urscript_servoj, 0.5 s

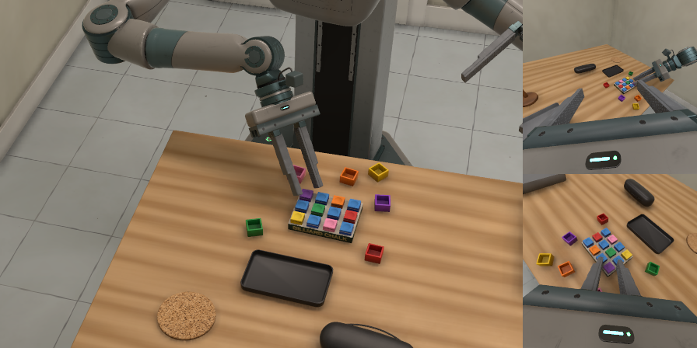R joints 78 11 -82 108 -131 67 47, 605 187 46, 43 55 -72, 79 -61 0, 33. L joints -4 59 56 125 -79 84 5, 461 479 243, 76 -49 -43, -43 -87 22, 128. Torso joints 557. Camera 1700 604 1204, -65 -30 -69, -41 91 -1
servoj([1.3622, 0.1963, -1.4323, 1.8798, -2.2799, 1.1652, 0.8181]) # right
rq_move(189) # right
servoj([-0.0678, 1.0303, 0.9702, 2.1844, -1.3711, 1.4601, 0.0843]) # left
rq_move(0) # left
set_torso([0.557])

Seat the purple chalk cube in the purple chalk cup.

servoj([1.3515, 0.1978, -1.4369, 1.8784, -2.2917, 1.1597, 0.8173]) # right
